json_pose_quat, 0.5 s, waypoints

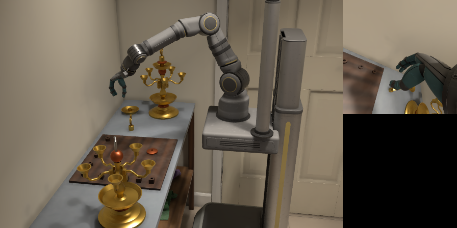R 544 89 243, -2 -2 -100, 93 -38 -1, 35, tips 13 16 104, 20 63 105, 6 63 105. Base. Camera 25 1581 857, 17 -89 -42, -98 -18 -2
{"arm": {"position": [0.544, 0.089, 0.243], "rotation": [0.003, 0.830, 0.557, -0.011], "gripper": 0.035, "thumb": [0.013, 0.016, 0.104], "index": [0.020, 0.063, 0.105], "middle": [0.006, 0.063, 0.105]}, "base": [0.000, 0.000, 0.000]}

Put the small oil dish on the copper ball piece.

{"arm": {"position": [0.592, -0.109, 0.151], "rotation": [0.034, 0.914, 0.392, -0.095], "thumb": [0.013, 0.015, 0.104], "index": [0.019, 0.063, 0.105], "middle": [0.006, 0.063, 0.106]}}
